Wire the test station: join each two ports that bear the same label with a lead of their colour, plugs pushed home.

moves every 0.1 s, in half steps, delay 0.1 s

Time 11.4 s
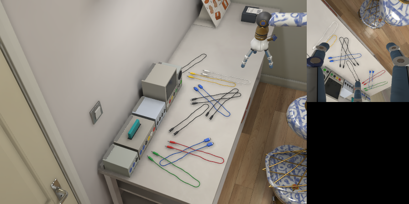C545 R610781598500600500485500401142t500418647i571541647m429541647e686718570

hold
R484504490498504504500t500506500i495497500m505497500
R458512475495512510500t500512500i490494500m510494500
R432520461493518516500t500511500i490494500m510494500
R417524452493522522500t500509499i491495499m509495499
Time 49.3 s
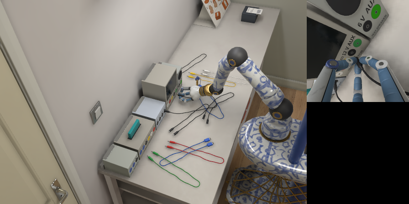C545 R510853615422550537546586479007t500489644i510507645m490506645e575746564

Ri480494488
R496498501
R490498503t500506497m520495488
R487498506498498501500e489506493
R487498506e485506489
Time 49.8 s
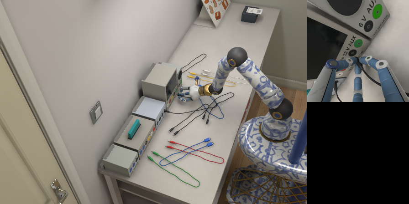C545 R509852615422550537546587479007t500489644i510507645m490506645e574746564

R488498505i480495488m520494488e487506490
R491500505e488504492
R491500505e488506489
R490500503e488506489
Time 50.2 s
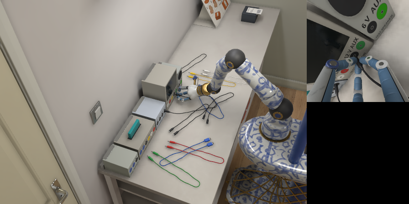C545 R506852616421550536545587479008t500489644i510507645m490506645e572747562

Rt500505497m520495488e491504492
R494500502
Ri480494489
Rt500504498
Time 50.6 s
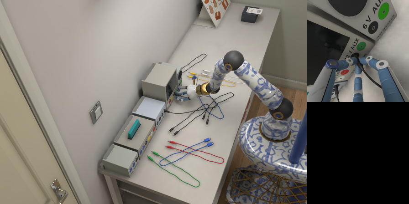C545 R505852616421550536545587479008t500490644i510508645m490507645e570748561

Ri480494489
R494498502t500510495i472489480m529488479
R491498505t500511494i470488478m530487477e494504492
R487500506t500511494m530487476e488508489
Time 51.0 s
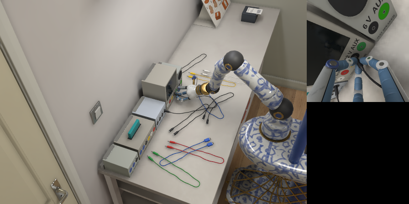C545 R505852617421550536545587479007t500490643i510508645m491507645e570748561

R482500507m530488477e487510490
R482500507i472488480m528489480e488508492
hold
Rt500509496m528487479
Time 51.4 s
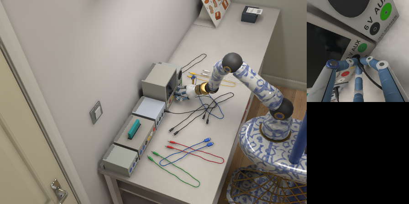C545 R504852617421550536546586479007t500492642i509510645m491509645e568749559

hold
hold
R494500502t500504498i485493491m516493491
R498500501t500500499i499500500m501500500
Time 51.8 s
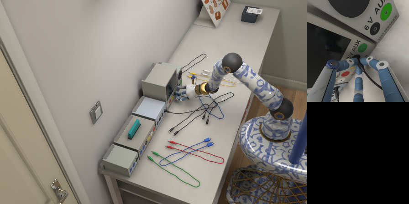C545 R504852617421550536545586479007t500492643i509510645m491509645e568749558

Rt500499500i500501500m500501500
R498500501501500502500t500499500i501501500m499501500
R506502498503500510500t500498500i501500499m499500499
R515506493508500519500t500497500i502500499m498500499e477528501
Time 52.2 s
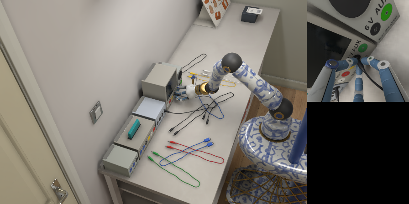C545 R504852617420549536544587480011t500491643i511511646m489510646e567749558

R519506492511502525500t500497500e464544494
R519506489515502530500m499501500e456558495
R521506490514500532500t500501500e455568499
R520506493515500530500t500497502i502500501m498500501e458568497
